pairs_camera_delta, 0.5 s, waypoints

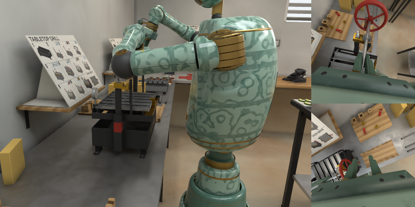R -74 -302 1421, -40 88 28, 33 -15 93, 34. L -81 -174 1228, 4 55 83, 100 6 -8, 10. Base. Camera 484, 3 -96 -27

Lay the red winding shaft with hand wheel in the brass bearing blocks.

R: position x=+0 y=+0 z=+0 | L: position x=-3 y=+12 z=-4 rotation rx=+1.0 ry=+0.2 rz=+0.0 grip=-9 | base forward=+0 left=+0 turn_left=+0.0
